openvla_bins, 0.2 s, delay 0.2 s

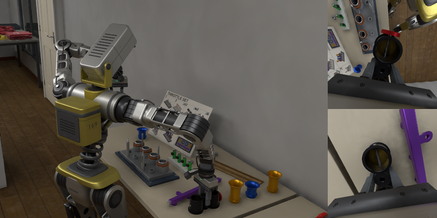R 175 393 1611, -2 94 33, -50 -29 81, 37. L -242 -47 1924, -1 95 32, -98 5 -18, 37. Base. Camera 931, 2 -95 -33

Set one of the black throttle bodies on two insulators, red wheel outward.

122 100 133 128 150 137 1 128 128 128 128 128 128 1 128 128 128
